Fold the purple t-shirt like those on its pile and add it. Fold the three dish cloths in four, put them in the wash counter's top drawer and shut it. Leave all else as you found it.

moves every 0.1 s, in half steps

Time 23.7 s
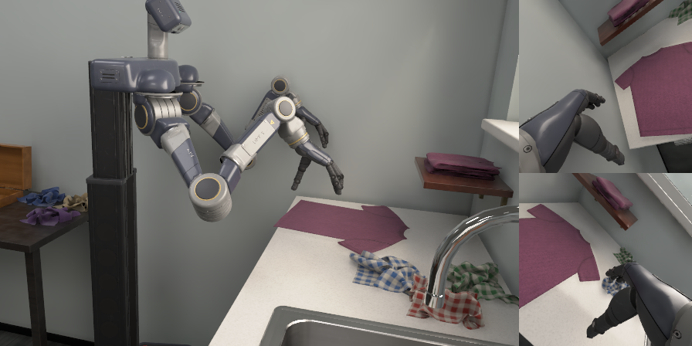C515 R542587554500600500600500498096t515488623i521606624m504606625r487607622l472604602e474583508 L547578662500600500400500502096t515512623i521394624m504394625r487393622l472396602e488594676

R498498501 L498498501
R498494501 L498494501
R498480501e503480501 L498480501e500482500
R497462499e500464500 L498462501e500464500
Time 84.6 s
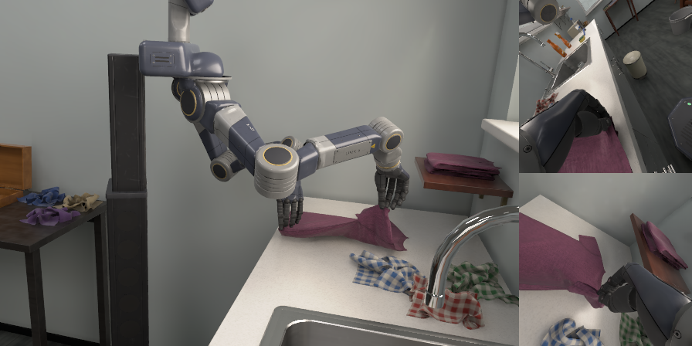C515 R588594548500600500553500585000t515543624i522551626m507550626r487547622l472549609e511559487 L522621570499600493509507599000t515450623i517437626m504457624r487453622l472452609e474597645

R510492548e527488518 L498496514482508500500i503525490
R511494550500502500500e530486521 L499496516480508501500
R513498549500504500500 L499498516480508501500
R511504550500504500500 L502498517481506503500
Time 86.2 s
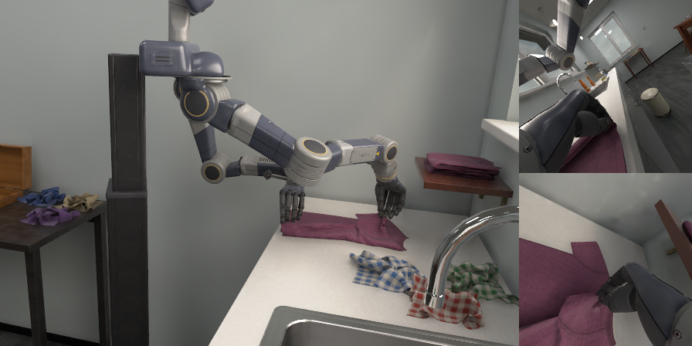C515 R599615584494599491561511578000t515543624i522551626m507550626r487547622l472549609e530560513 L524622580489583446517555582000t515449623i516436626m504457624r487453622l472452609e464601649

R503532519495502503500 L499506507492500502500
R501522511496502502500 L497502504494500501500
R498512505 L499502503
R498504501498500501500 L498500501t505466479
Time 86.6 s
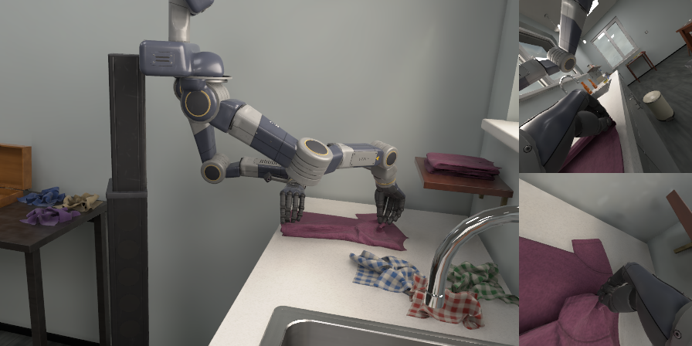C515 R599620586492599489562513577000t515543624i522551626m507550626r487547622l472549609e531561518 L524623580489581443516558580000t515449623i516436626m504457623r487453622l472452609e464601649

R498500501
hold
hold
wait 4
R496502500 L498500505
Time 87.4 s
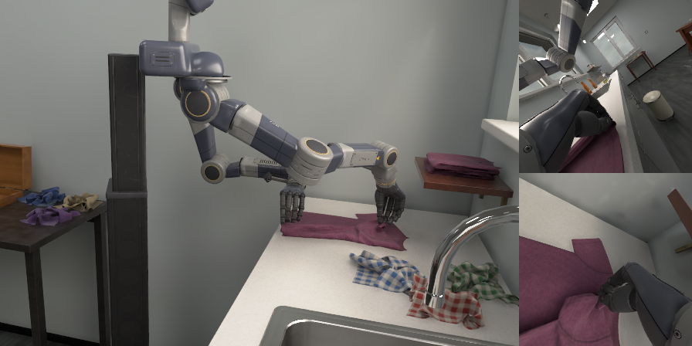C515 R599620586492599489562514577000t515543624i522551626m507550626r487547622l472549609e531561519 L524623580489581443516558580000t515449623i516436626m504457623r487453622l472452609e464601649

R496504500 L498500510498500501500
R496506500 L500500513498498501500
R496510500e502498504 L500502518497496499500
R496512500 L501502520496496500500
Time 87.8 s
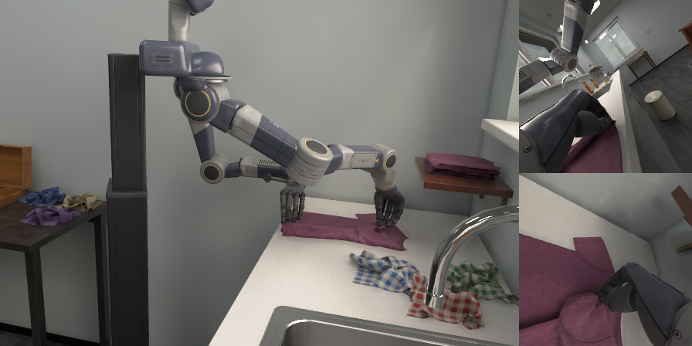C515 R599622586492599489562514577000t515543624i522551626m507550626r487547622l472549609e531561518 L524623584490580441515560579000t515449623i516436626m504457623r487453622l472452609e463601649

R497510499 L500502518
R496510500 L500502518498498501500
R496508500501500502500 L501502520498496501500
R497506499 L501502515
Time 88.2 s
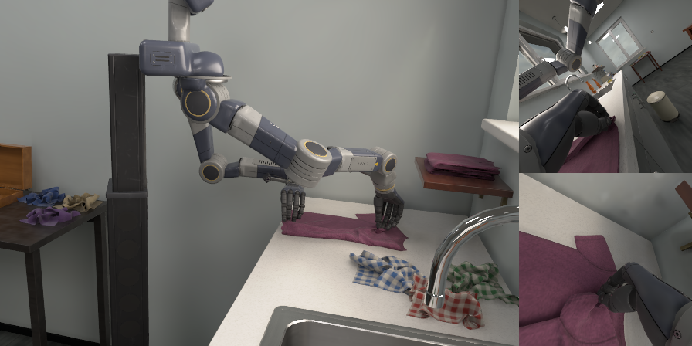C515 R599624586491599489562514577000t515543624i522551626m507550626r487547622l472549609e531562519 L525624587491579439512561578000t515449623i516436626m504457623r487453622l472452609e462602650

R497504499 L498500510498498501500
R497502499 L498498505
hold
L498500501
L498500501
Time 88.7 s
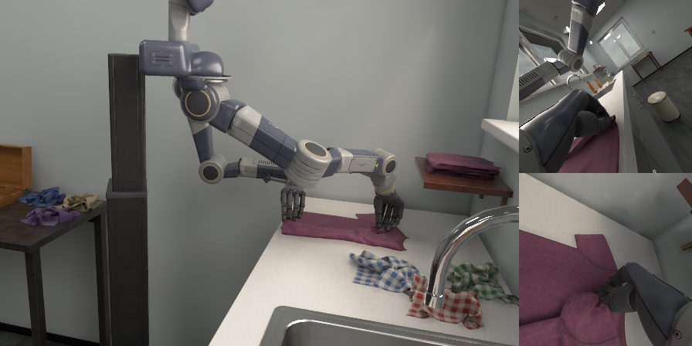C515 R599625585491599489562514577000t515543624i522551626m507550626r487547622l472549609e531562519 L525624588491579439512562578000t515449623i516436626m504457623r487453622l472452609e461602650

hold
hold
Rt505534480i497480490m498489493r500502500l500502500
Rt502514492i498495497m498500497r499511501l498508501
Rt501490499i499512500m499515500r499520500l499518501
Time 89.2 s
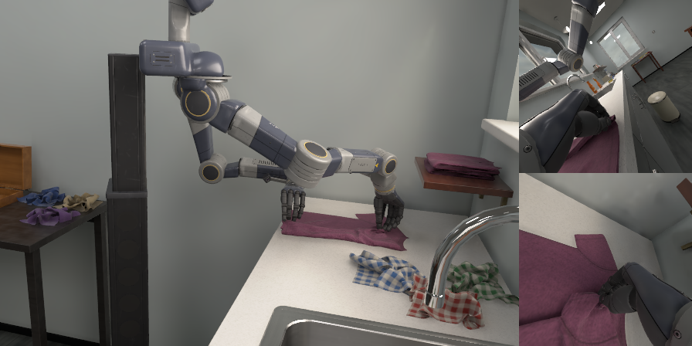C515 R599625585491599489562514577000t513544623i521552626m503552625r487554622l471554610e531562519 L525624588491579439512562578000t515449623i516436626m504457623r487453622l472452609e462602650

Rt501480501i500517501m502520501r500516500l500519500
Rt502477502i500519500m501518500r501508499
Rt500486501i500510499m500508499r501507500l501507499
Rt500496500i500503499m500501499
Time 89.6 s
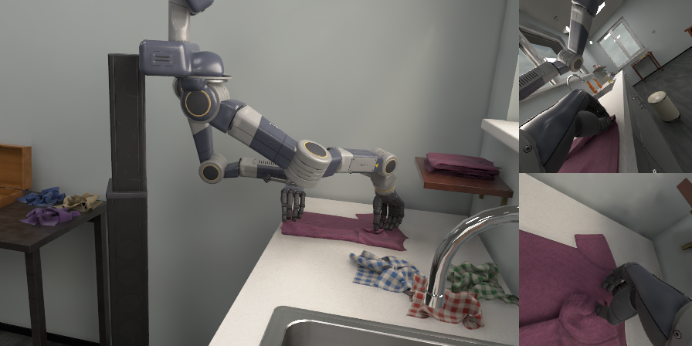C515 R599625585491599489562514577034t515522624i521571625m504571625r488568622l472571609e531562519 L525624588491579439512562578000t515449623i516436626m504457623r487453622l472452609e462602650

Rr500504500
Rt500501500i500499500
hold
R496498502
hold
R496498502501500497500
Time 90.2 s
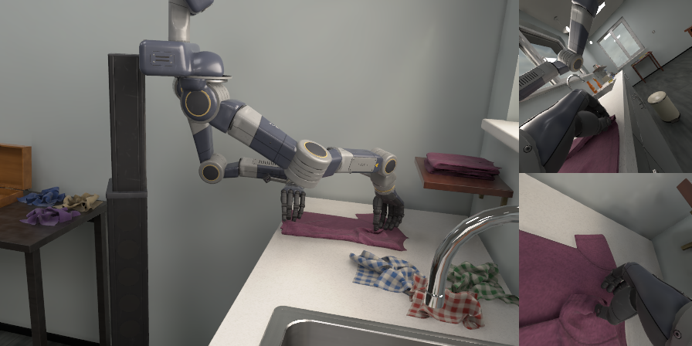C515 R599625586491599489562514577032t515523624i521570625m504570625r487571622l472572609e531562519 L525624588491579439512562578000t515449623i516436626m504457623r487453622l472452609e462602650

hold
hold
hold
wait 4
R498484505
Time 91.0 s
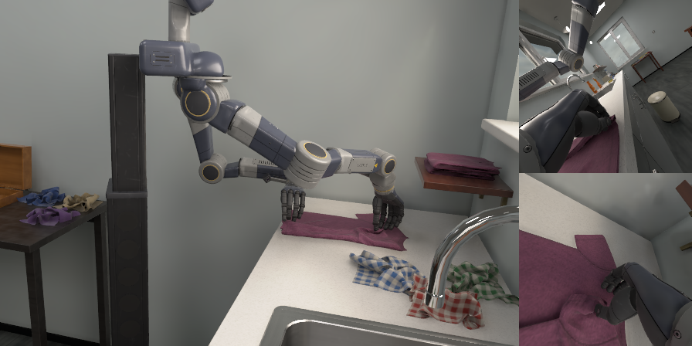C515 R599625586492599490562513577032t515523624i521570625m504570625r487571622l472572609e530563518 L525624588491579439512562578000t515449623i516436626m504457623r487453622l472452609e462602650

R498468510498500501500
R498452514
R497442517
R493438517501500497500e512472497
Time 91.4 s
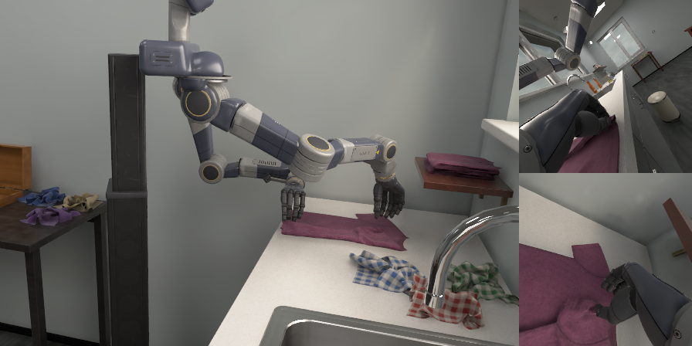C515 R599614589492599489562514577032t515523624i521570625m504570625r487571622l472572609e532559519 L525624588491579439512562578000t515449623i516436626m504457623r487453622l472452609e462602650

R486438518503500496500e509472491
R482440518505502497500
R478442520505500497500
R478452515
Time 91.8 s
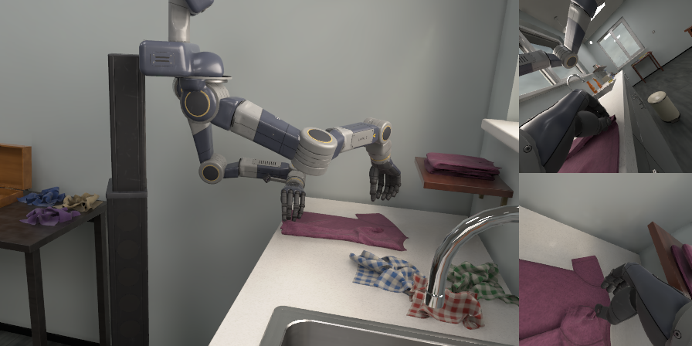C515 R595602593494600492562510578032t515523624i521570625m504570625r487571622l472572609e533554516 L525624588491579439512562578000t515449623i516436626m504457623r487453622l472452609e462602650

R483466511502500499500
R490482507
hold
R498498501
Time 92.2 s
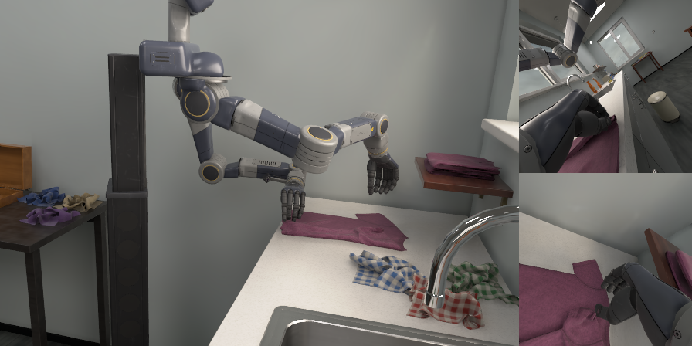C515 R594599594494600493562509578032t515523624i521570625m504570625r487571622l472572609e534553516 L525624588491579439512562578000t515449623i516436626m504457623r487453622l472452609e462602650

hold
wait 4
L499500503502500499500
L499500507
L500500509504500498500
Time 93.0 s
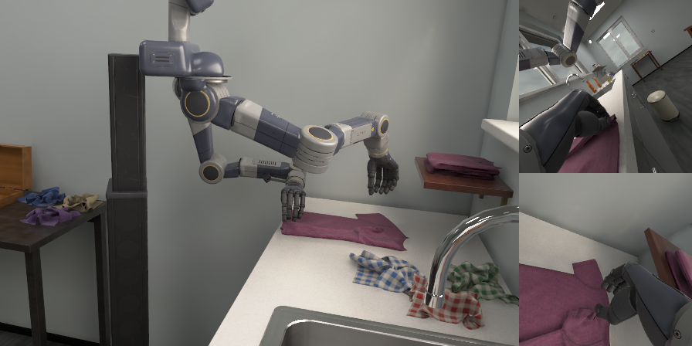C515 R594599594494600493562509578032t515523624i521570625m504570625r487571622l472572609e534552516 L525624589491579440512561578000t515449623i516436626m504457623r487453622l472452609e462602650

L500500509504500500500
L500500509504500500500
L499502507
hold
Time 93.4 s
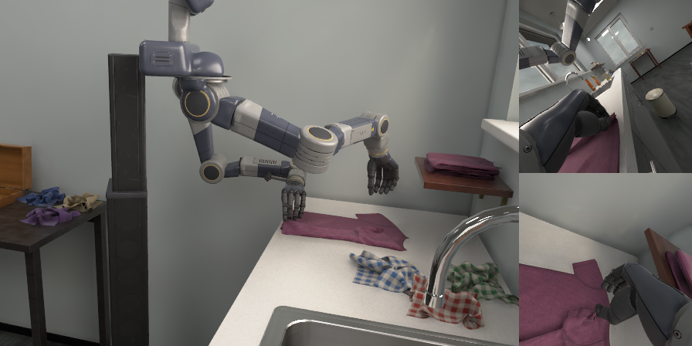C515 R594599594494600493562509578032t515523624i521570625m504570625r487571622l472572609e534553516 L526624591491581442512559580000t515449623i516436626m504457623r487453622l472452609e462602651

hold
L496498502
hold
Lt505467480l500499500
Lt503479488i504520492m500500498r500495500l499495501
L498500501502500499500t501504498i504508497m499486501r500490500l499486501
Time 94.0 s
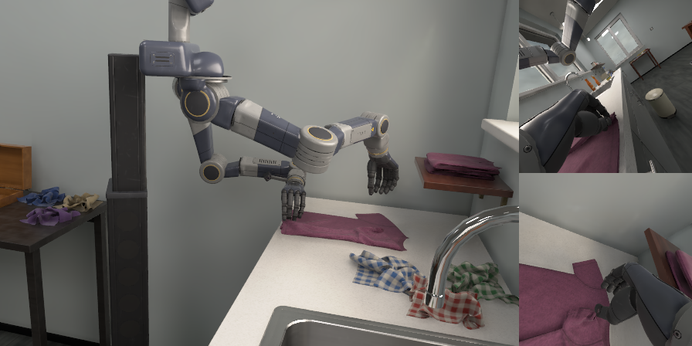C515 R594599594494600493562509578032t515523624i521570625m504570625r487571622l472572609e534553516 L526625591491581442512559580000t517449623i519436626m504456623r487451622l471448610e462602651

Lt500516501i503498499m499475504r499482500l500484500
L498498501502500499500t498525502i501496500m499481504r500487500l501484500
L499498503502500499500t498525502i501493501m500488501r501491500l501492499
L499498503502500499500t499512501i501497501r501495500l501496499
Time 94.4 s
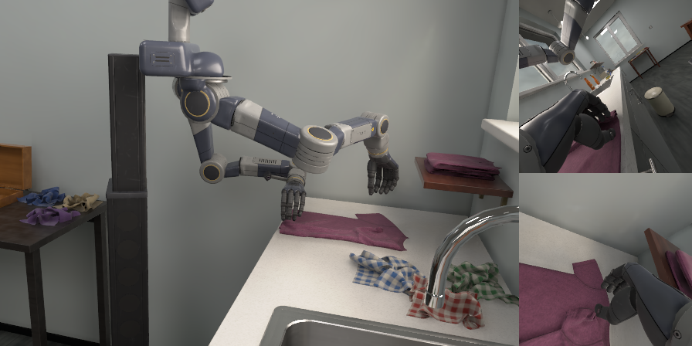C515 R594599594494600493562509578032t515523624i521570625m504570625r487571622l472572609e534552516 L526625591492582443512557581027t515475625i521432626m503434626r488435622l472431610e462602651

L497498504502500499500t500502500
L496498502504500498500t500498500i500501500
hold
L498500501
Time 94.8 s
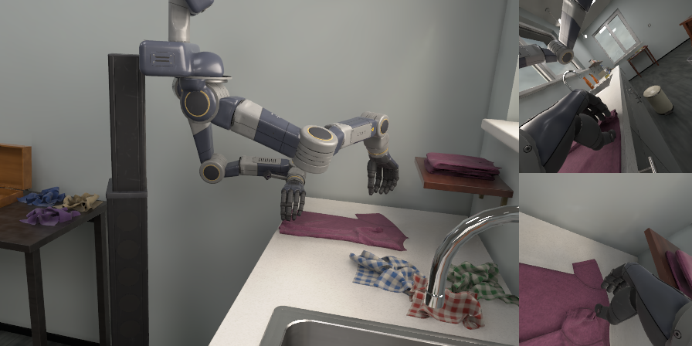C515 R594599594494600493562509578032t515523624i521570625m504570625r487571622l472572609e534552516 L526625592492583445513556582027t515474625i521433626m504433626r488432622l473431609e462602651

hold
hold
L501498511504500500500
L504496522511500499500
L506494535517500498500
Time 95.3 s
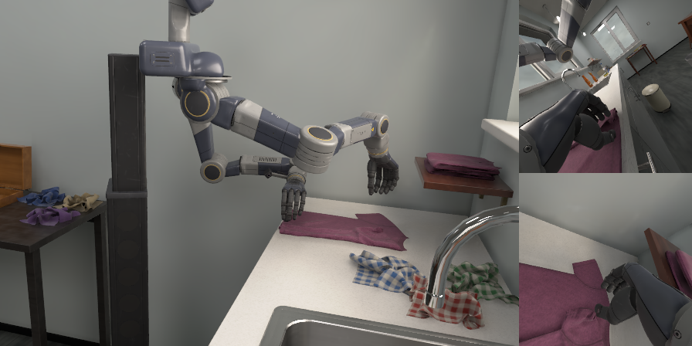C515 R594599594494600493562509578032t515523624i521570625m504570625r487571622l472572609e534552516 L527624594492585448513553584027t515474625i521433626m504433626r488432622l473431609e463601651

L509492540521498498500
L509488540521494498500
L508484534521488498500
L505474529520482499500
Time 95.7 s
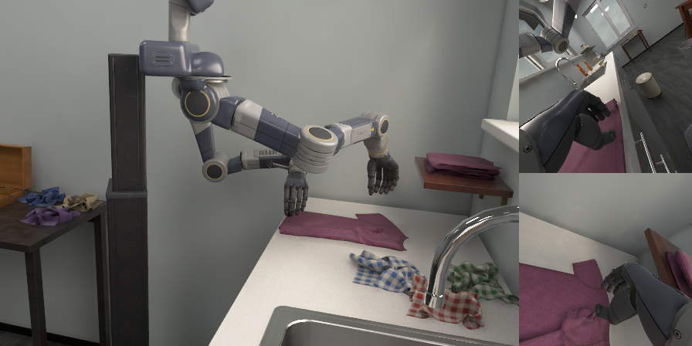C515 R594599594494600493562509578032t515523624i521570625m504570625r487571622l472572609e534553516 L529622603495592462509539592027t515474625i521433626m504433626r488432622l473431609e463601653

L506462526520480499500
L508452521520480499500
L508446516518480500500
L505454511513484500500e515492513
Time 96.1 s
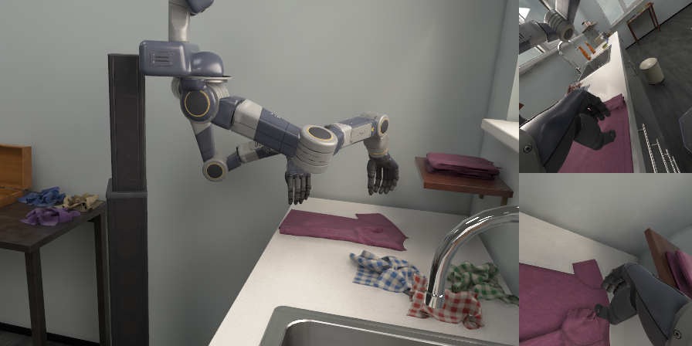C515 R594599594494600493562509578032t515523624i521570625m504570625r487571622l472572609e534553516 L531613608500597475494525597027t515474625i521433626m504433626r488432622l473431609e464601654

L504466505511488499500
L501482502
hold
hold
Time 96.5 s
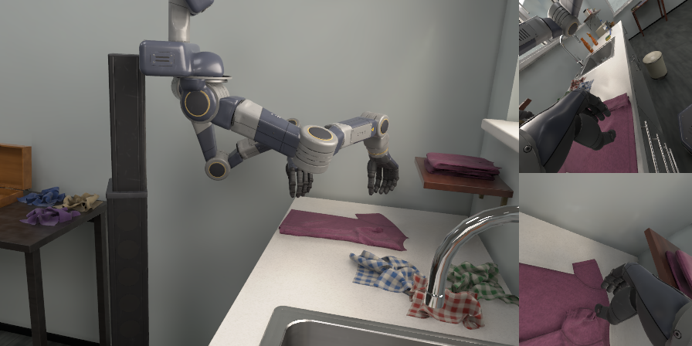C515 R594599594494600493562509578032t515523624i521570625m504570625r487571622l472572609e534552516 L532609609502598480489520597027t515474625i521433626m504433626r488432622l473431609e465600656

R503500516501500497500r500498500l500499500 L499500507501500497500t500501500i500499500m500499500r500499500l500499500
R512504534500500496500t500505499i500498500m500499500 L502502517503502496500
R523510560499498494500t500502500m500498500 L504504531506502495500l500499500
R532516578500496491500t500506499i500497500e521490574 L505508542508504494500
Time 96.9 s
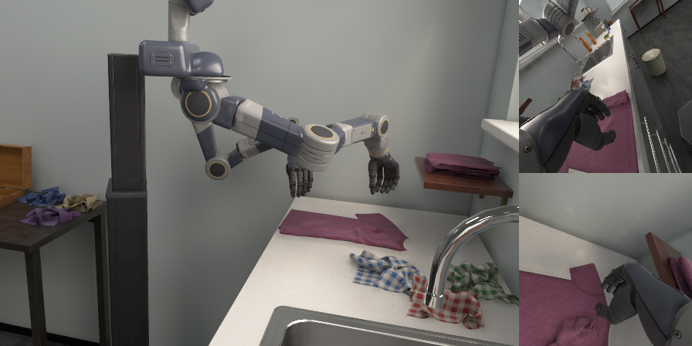C515 R597600601497600493562507578028t515526624i521568625m504569625r488569622l472571609e536552522 L533609612504598482490518598028t515475625i521432626m504432626r488431622l472430609e465600656

R533524582501496488500t500498500i501500500m500501500 L505514542510504493500
R532530574501498488500t500499500i500501500m500499500 L503520538510504493500
R524538562501498488500t500498501i500501500m500499500 L502524530510504493500
R519542548502498486500m500499500 L501526524510504493500
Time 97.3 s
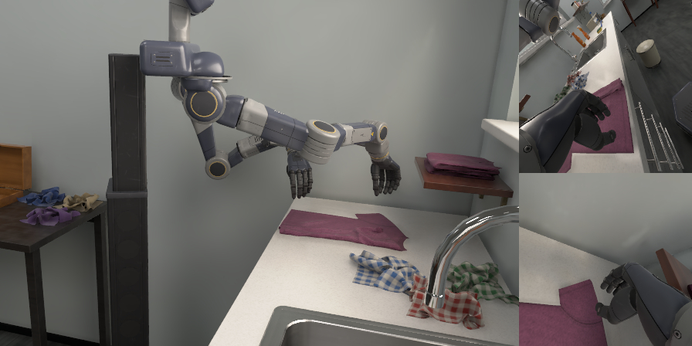C515 R605607617504600493560503580028t515526624i521568625m504568625r488569622l472571609e538552539 L534613621509599489494511599028t515475625i521432626m504432626r488431622l472430609e464600658

R513546536502496486500 L501530515512504492500
R510550524501496488500 L500532509510504493500
R503554512501498493500 L498536505506502495500
R499556503502500495500 L499536503505502496500
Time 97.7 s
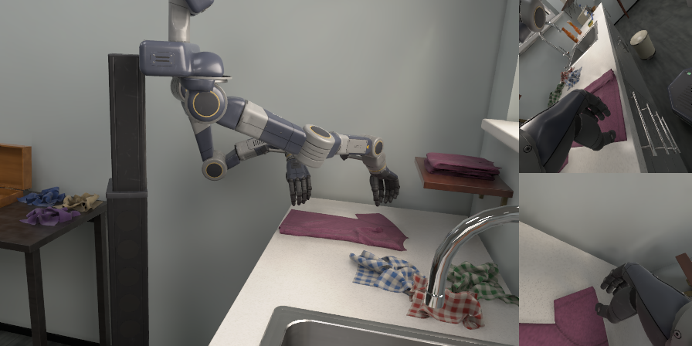C515 R608618623512599494559498581028t515526625i521568625m504568625r488569622l472571609e536557546 L535621624513599495497505600028t515475625i521432626m504432626r488431622l472430609e461601657

R496546500 L497530499
R497532499 L497522499
R497516499 L497510499
hold
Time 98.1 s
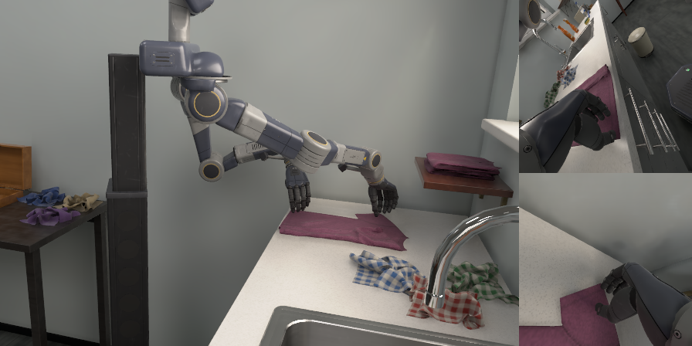C515 R608626624513599495559496581028t515526625i521568625m504568625r488569622l472571609e534561548 L535626624514599496498504600028t515475625i521432626m504432626r488431622l472430609e459602656

hold
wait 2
R498496496 L499500498
R497496495 L498500496
hold
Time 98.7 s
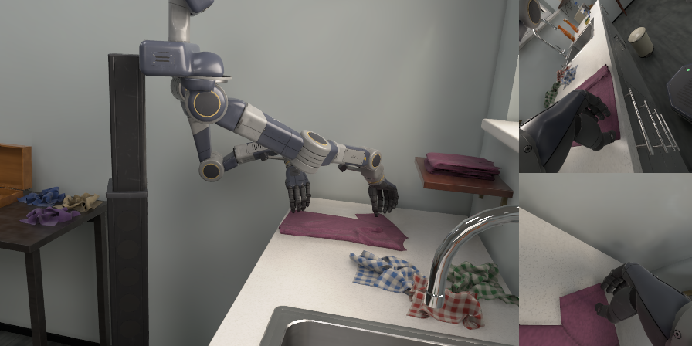C515 R608626623513599495559496581028t515526625i521568625m504568625r488569622l472571609e534561548 L535626624514599496498504600028t515475625i521432626m504432626r488431622l472430609e460602656

hold
hold
R496500500 L498500501
R496504500500498500500 L498502501
R496506502 L498504501
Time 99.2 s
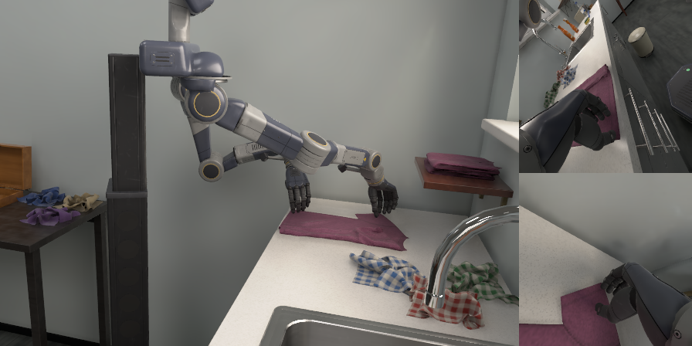C515 R608627623513599495558496581028t515526625i521568625m504568625r488569622l472571609e534561548 L535626624514599496498504600028t515475625i521432626m504432626r488431622l472430609e459602656

R496504502 L498506501
R496504500 L498506501502498499500
R496504497
L497500499
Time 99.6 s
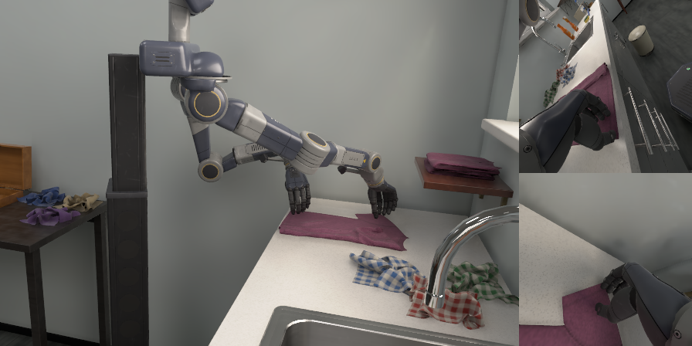C515 R607628624513599495558496581027t515526625i521568625m504568625r488569622l472571609e534562549 L535627624515599497497503600028t515475625i521432626m504432626r488431622l472430609e459602656

hold
Rt500499500
L498500501
R497500499
L497502499
R497502499
R497504499 L499504498
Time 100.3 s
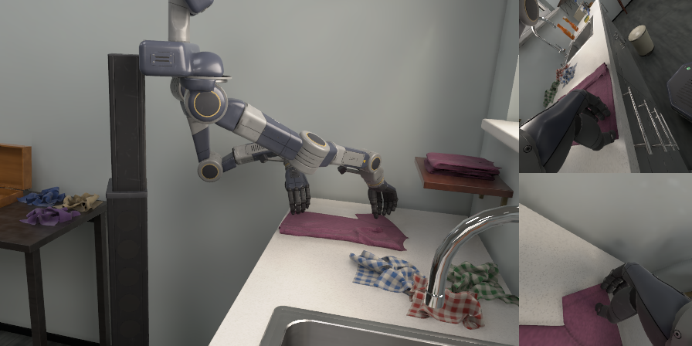C515 R607628624513599495558496581028t515525624i521568625m504568625r488569622l472571609e534562549 L535628624515599497497503600028t515475625i521432626m504432626r488431622l472430609e459602656

hold
L500504500i500500499
R497504499
Li500499500
hold
Rt501499500
hold
hold
hold
L499506498
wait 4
Lt500499500
hold
hold
Rt501504500i500495500m500495500r500495500l500495500 Lt500495500i500504501m500506500r500505500l500505500
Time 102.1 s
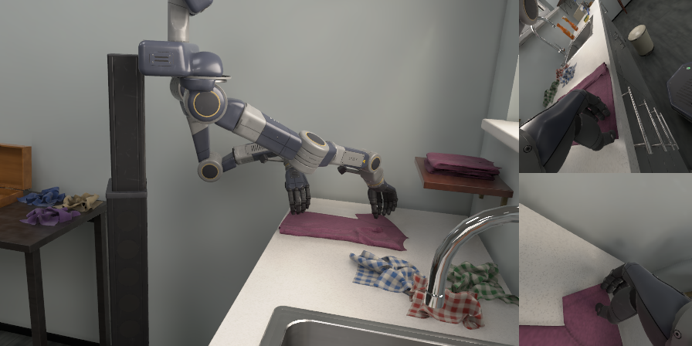C515 R607628624513599495558496581028t515525624i521568625m504568625r488569622l472571609e534562550 L535628624515599497497503600028t515475624i521432625m504432626r488431622l472430609e459602656

R497506499t500504500 Li500504500
Ri500495500m500495500r500495500l501495500 Lt500495500i500505500m500506500r500505500l500505500
Rt500504500i500495500m500495500r500495500l501495500 L499506503t500496500i500506500m500506500r500505500l500505500
Ri500495500m500495500r500495500l500495500 Lt500496500m500506500r500505500l500505500
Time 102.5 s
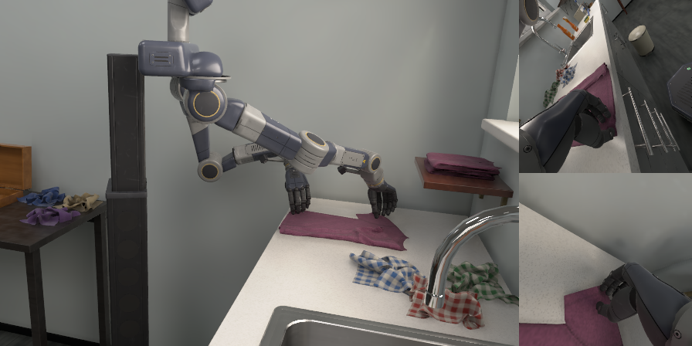C515 R607628624513599495558496581018t514529624i521562625m504562625r488562622l473565609e534562550 L535628624515599497497504600017t515469624i521436626m504439626r488438622l472436609e459602656

Rt501504500i500495500m500495500r500495500l500495500 Lt500495500i500506500m500506500r500505500l500505500
Rt501504500i500495500m500495500r500495500l500495500 L498508501t500495500i500507500m500506500r500506500l500505500
Rt501504500i500495500m500495500r500495500l500495500 Lt500495500i500507500m500506500r500505500l500505500
Rt501504500i500494500m500495500r500495500l500495500 Lt500495500i500501499m500506499r500506500l500505500
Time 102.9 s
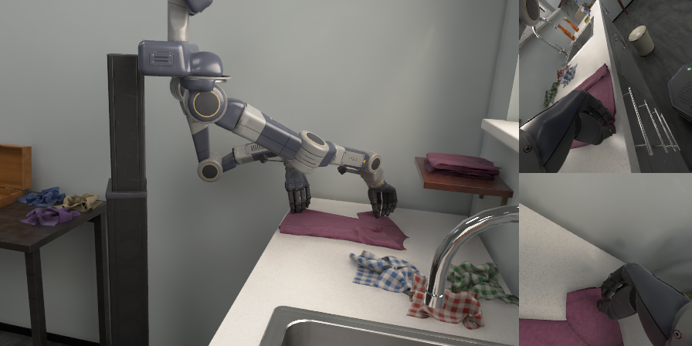C515 R607628624513599495558496581008t514532624i521556626m504555625r487556622l472558609e534562550 L535628624515599497497504600005t514464625i521442627m504447626r488445622l472442609e459602656

R497506499t501505500i500494500m500495500r500494500l500495500 Lt501494500m500506500r500506500l500505500
Rt501505500i500494499m500495500r500494500l500495500 L499508503t501494499r500506500l501505500
Rt500505500i500494498m500495500r500494500l500495500 Lt501493499m501504499r500505499l501505500
Rt500506500m500496500l500496500 Lt501492499
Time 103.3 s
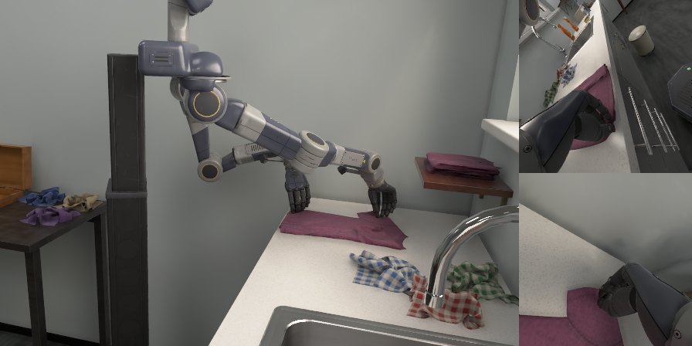C515 R607628624513599495558496581000t514536625i521549625m504549626r487549622l472552609e534562550 L535628624515599497497504600000t514461625i521441625m503450627r488452622l472449609e459602656

Rt501506500 L500508500t501491497i500503499m501505497r500501500
Rt501509497i499497499m500497498 Lt503476490i500511496m501510495
Rt503524490i498489496m501493496 Lt505463480i499519493m501514493l500501500
Rt506536481i498481491m501489494 Lt506461477i499519492m501515492
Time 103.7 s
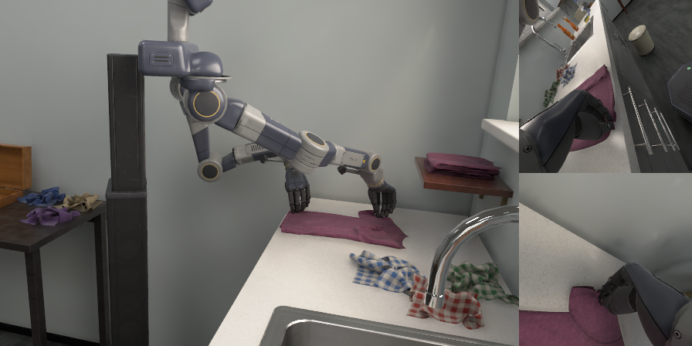C515 R607628624513599495558496581000t513542624i520549625m504546625r487547622l472549609e534562550 L535628624515599497497504600000t516457624i521444625m504450627r488453622l473451609e459602656

Rt507537478i498478489m501490494
Li500519491
Rt507535479
hold
R496506497m501489494
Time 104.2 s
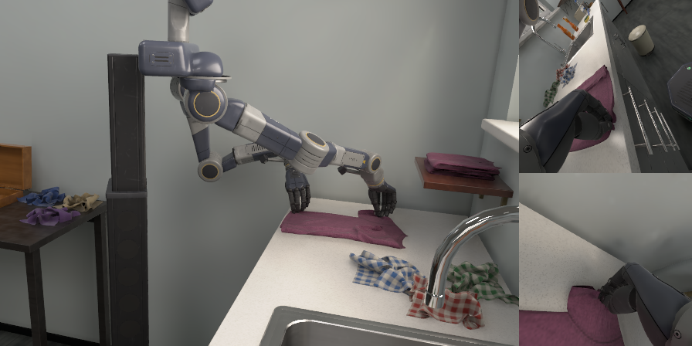C515 R608628624514599495558496581000t514545623i521548625m505546625r487547622l472549609e534562550 L535628624515599497497503600000t515457624i519444625m505450627r488453622l473451609e459602656

L498508501
hold
Rt507534480 L498508501501500502500
R497506499
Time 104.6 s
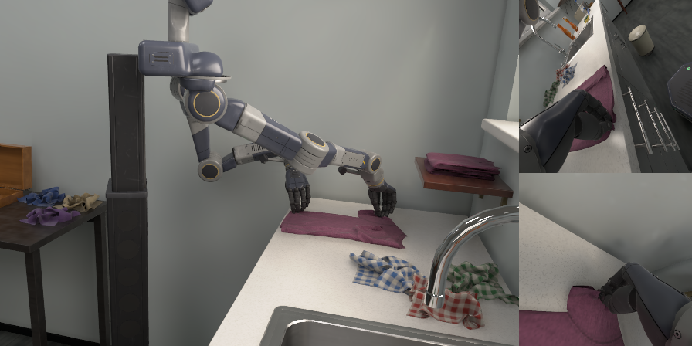C515 R608628624514599495558496581000t513546622i521548625m503546625r487547622l472549609e534562550 L535628624515599497497503600000t515457624i519444625m505450627r488453622l473451609e459602656

R497508499
hold
hold
R496506497
Ri497478489
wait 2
R496498495 L497504499
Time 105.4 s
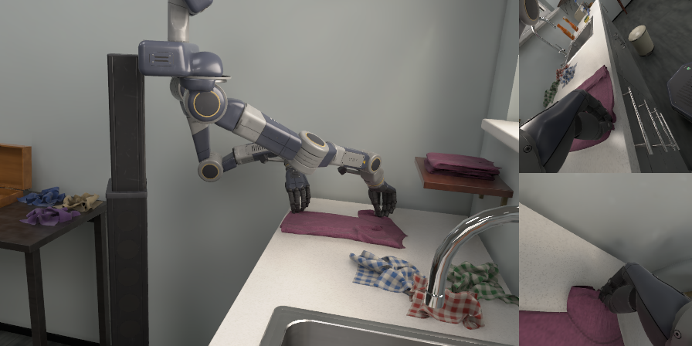C515 R608628624513599495558496581000t513546623i521548625m503546625r487547622l472549609e534562550 L535628624515599497497503600000t515457624i519444625m505450627r488453622l473451609e459602656

R495490494 L497502499504502503500
R496476491 L496498497505504502500
R496464491503500501500 L496492495506504504500
R493460490 L497488495506504504500
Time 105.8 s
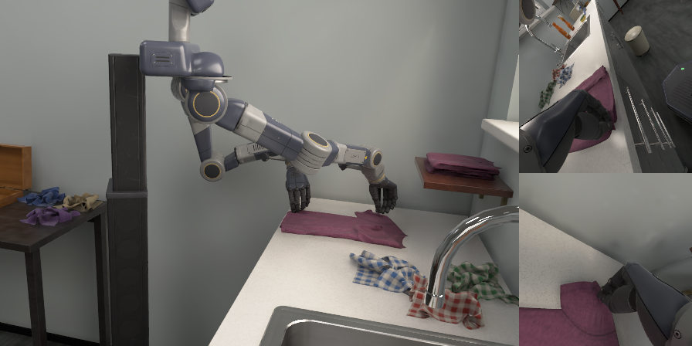C515 R607623622513599496558496581000t513546623i521548625m503546625r487547622l472549609e534561546 L535627624512599500500500600000t515456624i519444625m505450627r488453622l473451609e461601656

R493462490503500501500 L497486495505504502500
R495462489503500501500 L497486495505504502500
R495464489503500501500 L497486495505504502500
R496470491t502495502i500503501m501504500r500504500l500504500 L498488496505502502500
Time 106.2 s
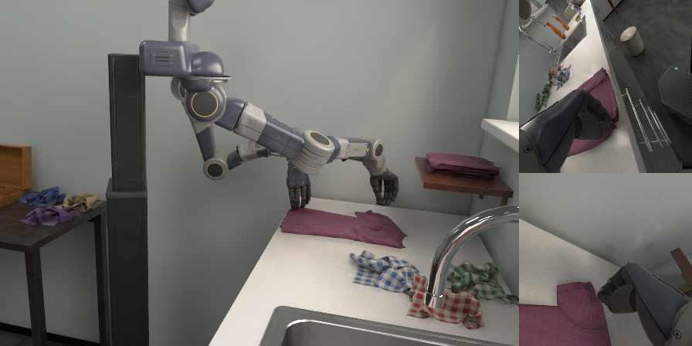C515 R606615620512599498558495581000t513546623i521548625m503546625r487547622l472549609e535560540 L535624623511599504502496600000t515456624i519444625m505450627r488453622l473451609e464600657

R496478495502500499500 L496492497
R496488497t502497501
Rt502512496i499492497m501498499 L497498499500502500500
Rm500497498
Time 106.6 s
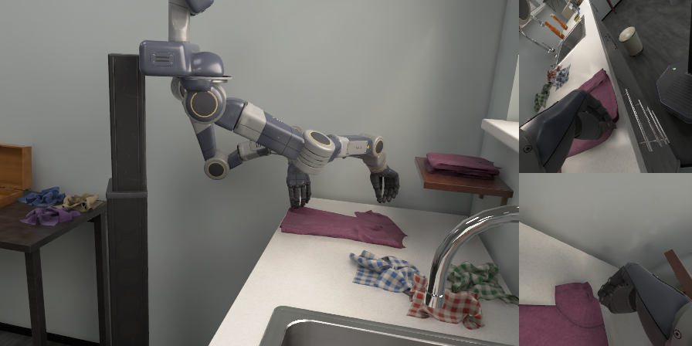C515 R606613619513599498558494581000t514544624i522551626m504550625r487551622l472553609e535559539 L535623623510599505503495600000t515456624i519444625m505450627r488453622l473451609e465600658

Rt501507497i499495498m500498499
Rt501499500i500499500m499500500
hold
Rt501501499i500498499 L498500501
R496500502m501499499
hold
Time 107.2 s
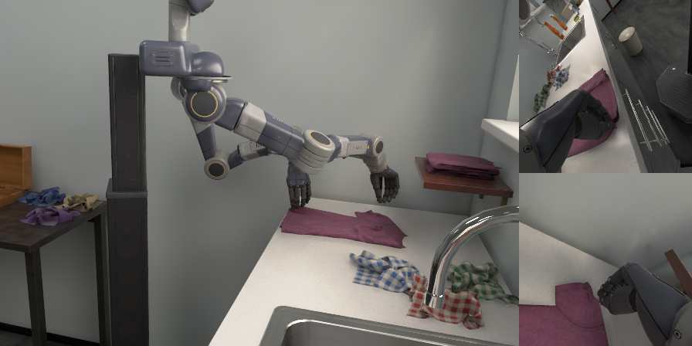C515 R606613620513599498558494581000t514543623i522551626m503550625r487551622l472553609e536559539 L535623623510599505503495600000t515456624i519444625m505450627r488453622l473451609e465600658

hold
hold
R496500500501498502500t501500500i500501500m500501500r500502500l500502500
R495500503t500490501i500510501m500509501r500511501l499509501
